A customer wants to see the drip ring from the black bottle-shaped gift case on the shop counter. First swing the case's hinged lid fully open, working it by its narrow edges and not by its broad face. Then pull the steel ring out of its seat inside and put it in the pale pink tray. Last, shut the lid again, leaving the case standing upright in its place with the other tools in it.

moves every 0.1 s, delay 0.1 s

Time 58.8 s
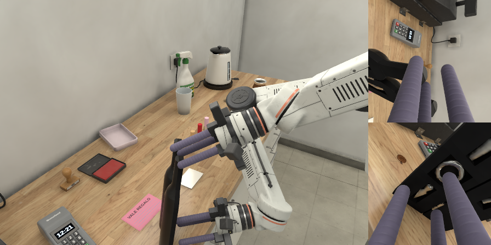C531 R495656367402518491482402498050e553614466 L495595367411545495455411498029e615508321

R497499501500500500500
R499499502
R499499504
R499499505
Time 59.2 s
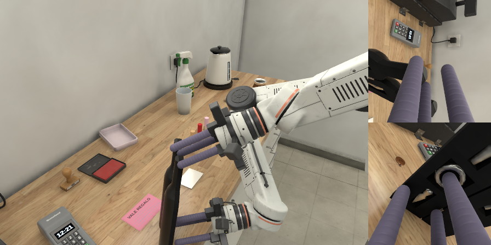C531 R493656368402518490483402497049e553613467 L495595367411545495455411498029e615508321

R499500504
R500501501
R500501498
R500502497
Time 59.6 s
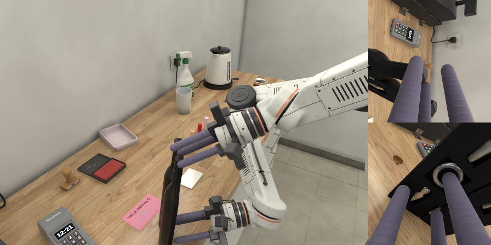C531 R493656369402518490483402497050e554613468 L495595368411545496455411498029e615508321

R501502496e501506497
hold
hold
hold
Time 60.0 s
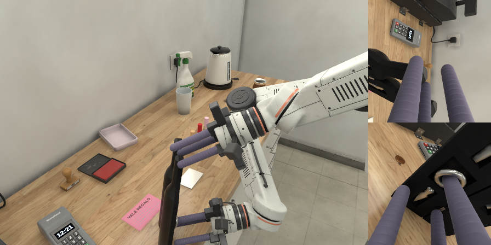C531 R493657368402518491482402497050e554614467 L495595368411545496455411498029e615508321

hold
hold
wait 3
R500498499500500501500
R500497499500500502500
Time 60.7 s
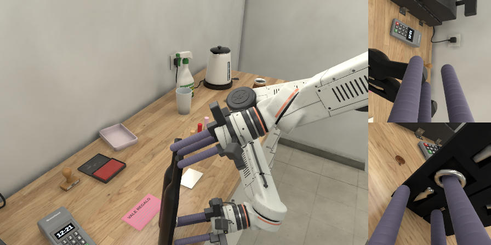C531 R493657368402518491482402497050e554614467 L495595368411545496455411498029e615508321

R501496499500500503500
R502495499500500504500
R503495499499500505500
R504495499499500506500
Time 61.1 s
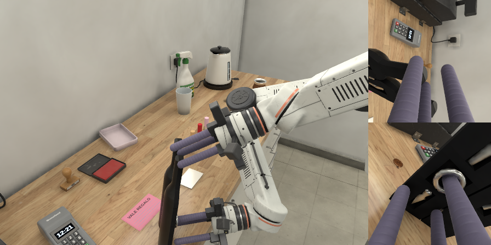C531 R493655367401512490488401498050e554615466 L495595368411545496455411498029e615508321

R506495499500500506500
R507494499500500506500
R508492500499500505500
R509491500499500505500
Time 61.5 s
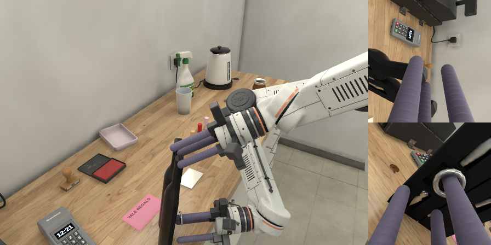C531 R496652367401504490496400499050e554616465 L495595368411545496455411498029e615508321

R508490500500500505500
R507490500500500505490
R505489500
R504488499500500501480
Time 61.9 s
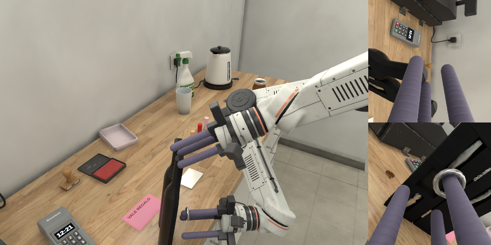C531 R499649368401497490503400500050e554616465 L495595368411545496455411498029e615508321

R503488500
R502489500500500500488
R502489500
R502490499500500500492
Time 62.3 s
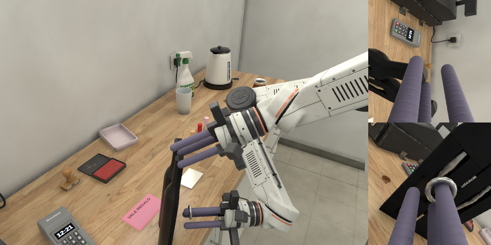C531 R500644368401497490503400500021e553613466 L495595368411545496455411498029e615508321

R502490499e501501501
R502490499500500500486e501501501
R501493500e500499500
R501495500e499497499
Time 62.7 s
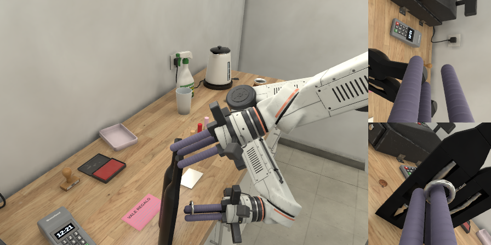C531 R501639368401497490503400500010e553613467 L495595368411545496455411498029e615508321

R501495499e499498499
R500495499
R500495499
R501496499
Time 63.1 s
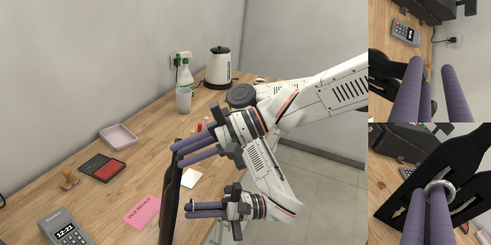C531 R501637368401497490503400500009e553612468 L495595368411545496455411498029e615509321

R501498500
hold
hold
hold
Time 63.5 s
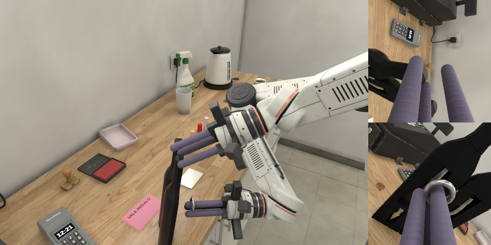C531 R501636368401497490503400500009e553611468 L495595368411545496455411498029e615509321

hold
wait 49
R500495512497502498500 L498508498500500497500
R499490527492503495500 L495508498501500496500
R498487539489504492500 L494508498501500496500
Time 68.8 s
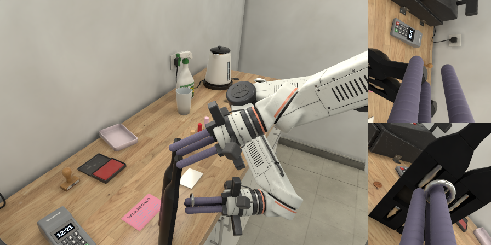C531 R501635372400499492501400504009e553610469 L494595368411546496454411498029e615509321

R498485546487505491500e519487542 L494508498501500496500
R498483548486505491500 L494508497501500496500
R497485547485505491500 L494508497501500496500
R493487546485505490500 L494508496501500496500
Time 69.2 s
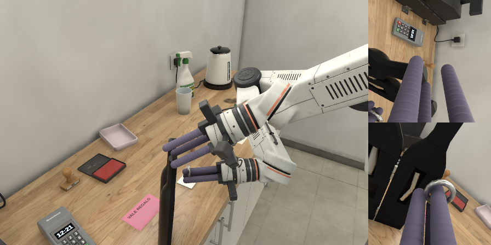C531 R499629393401512497488404524009e561604488 L491595367413550496450413497029e613509321

R488491545486505490500 L494508496501500496500
R482495543486505490500e531488532 L494508496501500496500
R476499541486505490500e529491527 L494508497500500496500
R472503540486505491500 L494508497500500496500
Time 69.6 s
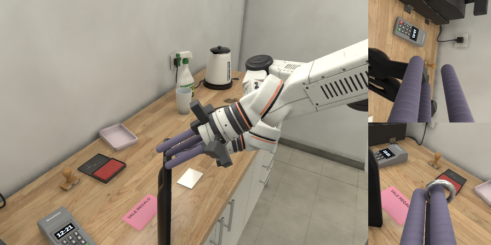C531 R492626413404527501476415547009e575597505 L488595367416554497446416497029e612510320

R470504539485505491500 L494508496500500496500
R469504539485504490500 L494508496501500496500
R469504539486504490500 L494508496
R470505539486505490500 L494508497500500497500
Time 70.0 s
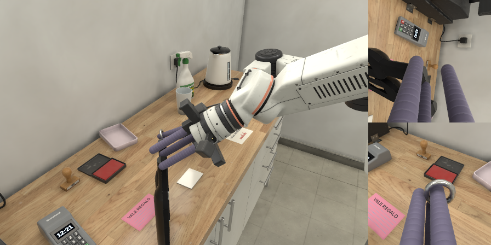C531 R478628431409542500469432566009e585592514 L485595366418557498443418496029e610512318

R470505538486505490500 L494508497500500496500
R469505538485504490500 L494508496500500496500
R469504538485504491500 L494508496500500496500
R469504538486505491500
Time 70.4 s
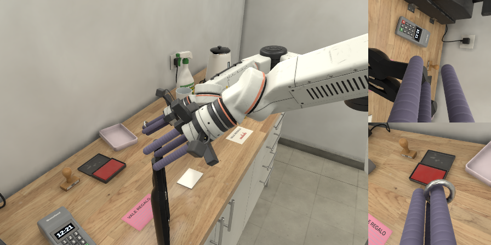C531 R463630449416555496466454582009e589590517 L482595365420560498440420495029e607514316

R470504538486505490500e494502496
R470504538486504490500e489505493
R470505538486505491500
R473503533487505492500
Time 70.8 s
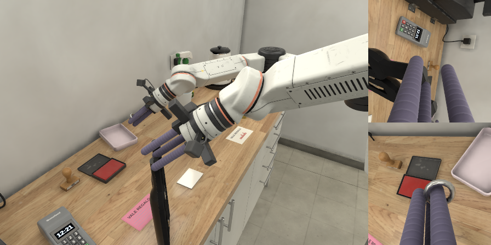C531 R447633468426566488468482593009e585590514 L481595365421561498439421495029e606515316

R475502530488504492500
R477502527490504493500
R480502524491503494500
R483502522492503494500
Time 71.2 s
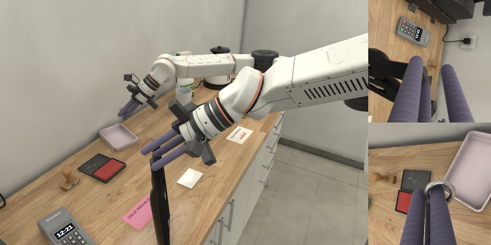C531 R436634481433572479472501596009e577591508 L481595365421561498439421495029e607515315

R484501520492503495500
R485501517493503496500
R487501515494503496500
R490500512496502497500
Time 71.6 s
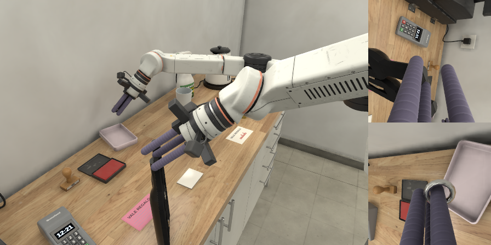C531 R430635489438574474476514596009e569591501 L481595365421561498439421495029e607515315

R495499506498501498500
R500499501
hold
hold
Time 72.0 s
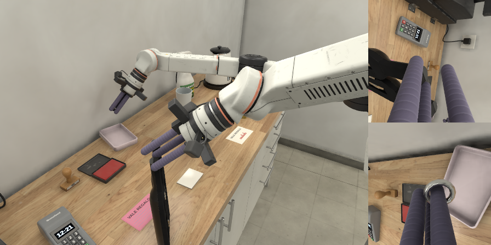C531 R428636491439574472478517596009e564591495 L481595365421561498439421495029e607515315

hold
hold
hold
R502498498
hold
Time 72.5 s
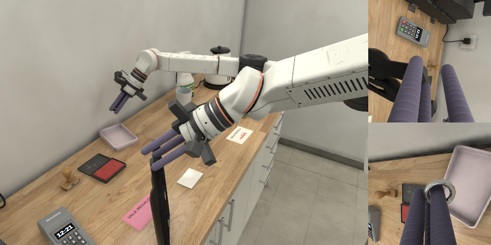C531 R428636491439575472478517596009e564591495 L481595365421561498439421495029e607515315

hold
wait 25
R501501499
R501510498
R502520498
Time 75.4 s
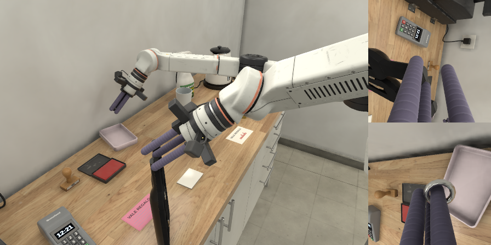C531 R428636491439575473478517596009e564591495 L481595365421561498439421495029e607515315

R502530497
R502536497
R502539497
R502538497
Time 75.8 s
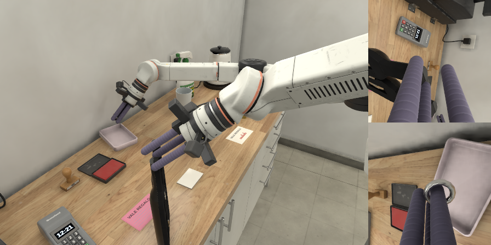C531 R428649491439575472478517596009e564596494 L481595365421561498439421495029e607515315

R502532497
R502525498500500501500
R502517498
R502509498
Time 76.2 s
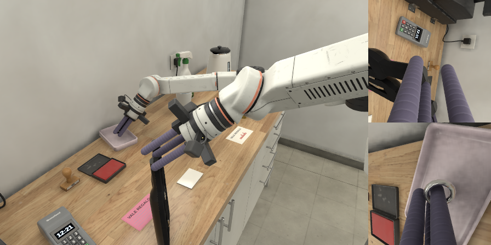C531 R428664490439574472477517596009e564602492 L481595365421561498439421495029e607515315

R501505499
R501503499500500500510
R502500496
R503497494
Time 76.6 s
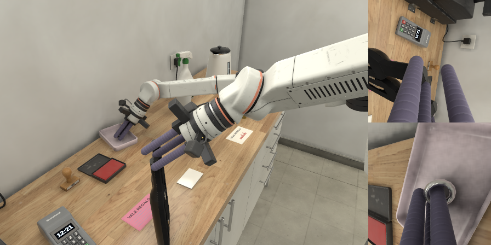C531 R428667490439574472477517596009e563604491 L481595365421561498439421495029e607515315

hold
hold
hold
hold
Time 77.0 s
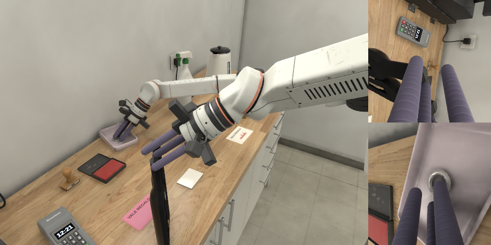C531 R429667489439574472477517596019e564604492 L481595365421561498439421495029e607515316

hold
hold
hold
hold
R501498499
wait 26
R503496500
R505494500
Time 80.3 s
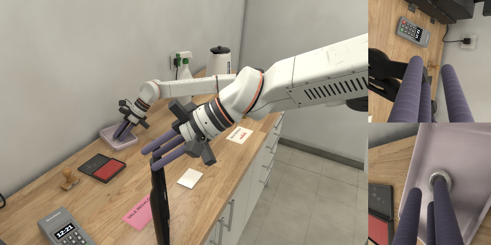C531 R429667489439574472477517596019e564604492 L481595365421561498439421495029e607515316

R506493501
R506493501
R506492501
R506489500500500500497
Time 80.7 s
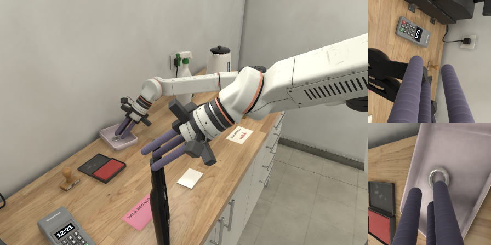C531 R431664490439574472477517596019e567602495 L481595365421561498439421495029e607515316

R507479501e505497507
R507468501
R508461503
R508456502500499499495
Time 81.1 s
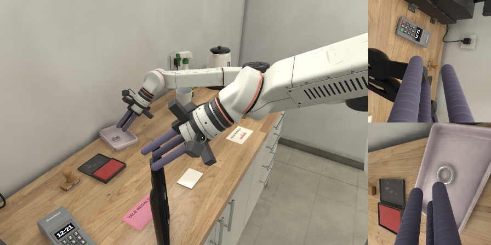C531 R433654491439574472477517596016e570600500 L481595365421561498439421495029e607515316

R509455502
R508459501501500500500
R507474495502497503500
R507491489504493505500
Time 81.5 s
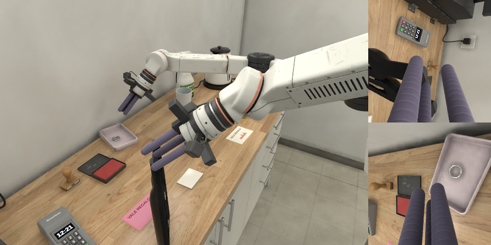C531 R437635492438574473476516596011e574592505 L481595365421561498439421495029e607515316

R508499484506490507500
R510499481507489510503
R512499480508488510500
R512498479508488510500
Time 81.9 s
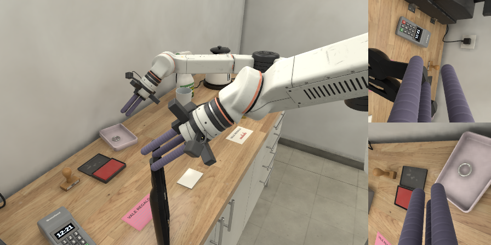C531 R441635485434569470461503592012e580592510 L481595365421561498439421495029e607515316

R511497478508488510496
R511498479508487510495
R511498479508487510500
R511498479507488510500
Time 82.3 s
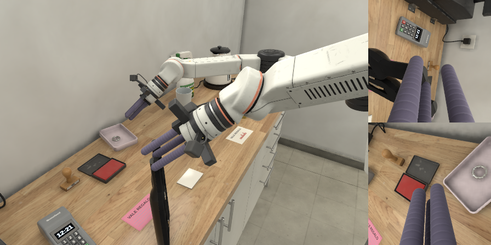C531 R445634476430562465445484582010e587592515 L481595365421561498439421495029e607515316

R511498479507488510500
R512499479508487510500
R512499479508487510500
R511498479508488510503
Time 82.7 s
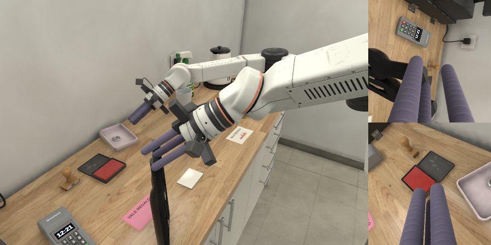C531 R451634466428555458434463565010e592592518 L481595365421561498439421495029e606515316

R511498479508488510500
R512498478508488510500
R512498478508488510496
R512499479508487510500
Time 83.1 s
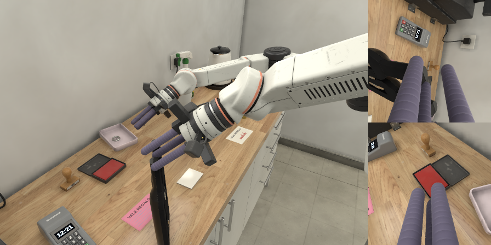C531 R455633458428550452431447549013e594591519 L481595365421561498439421495029e606515316

R512499479508487510500
R512498478508488510500
R513498478508488510500
R513499478507487510500
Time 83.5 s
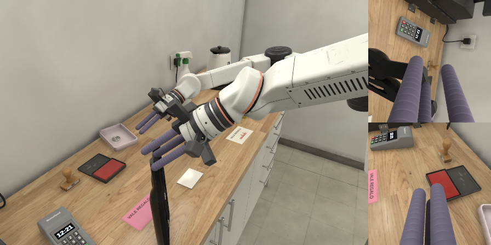C531 R461633449430545445433431528009e596591520 L481595365421561498439421495029e606515316

R512499478508487510500
R512499479508488510503
R513498478508488510500
R513499478508488510495
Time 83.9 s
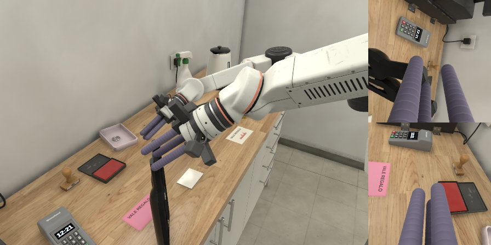C531 R466633440435542437442419507012e596592520 L481595365421561498439421495029e606515316

R513499479508487510500e498508498
R513499479508487510500
R513500479508488510500
R512499479508488510491
